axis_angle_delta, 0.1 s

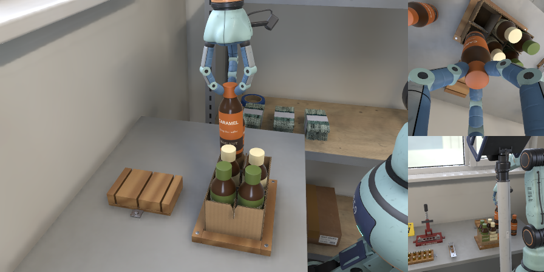R 383 17 1122, -7 8 -99, 8 99 8, 24, tips 0 -19 146, 18 10 146, -18 10 146. Base. Camera 335 640 1399, 14 -83 -54, -99 -16 -1

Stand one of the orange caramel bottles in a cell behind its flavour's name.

position: 0.0 0.0 0.0; rotation: 0.63 0.78 0.00 1.1; gripper: 0.9; thumb: 0.0 1.6 -0.8; index: -2.0 -1.1 -1.2; middle: 2.1 -1.2 -1.3
base: 0.0 0.0 0.0
